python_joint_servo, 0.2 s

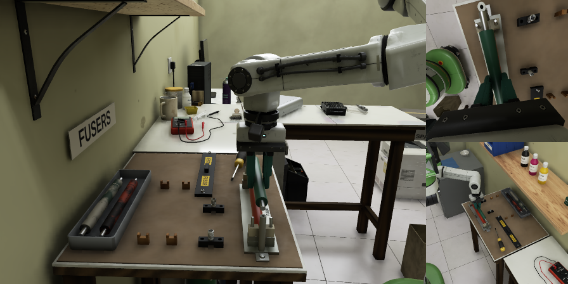R joints -88 75 108 111 -69 -79 61, 651 180 90, 0 0 -100, 100 3 0, 22. Torso joints 423. Base. Camera 698 876 398, 7 -95 -31, -100 -7 0
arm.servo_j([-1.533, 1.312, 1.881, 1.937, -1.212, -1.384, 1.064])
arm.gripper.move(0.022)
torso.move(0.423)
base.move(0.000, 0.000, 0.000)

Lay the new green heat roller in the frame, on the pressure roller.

arm.servo_j([-1.528, 1.301, 1.907, 1.916, -1.196, -1.358, 1.068])
arm.gripper.move(0.000)
torso.move(0.422)
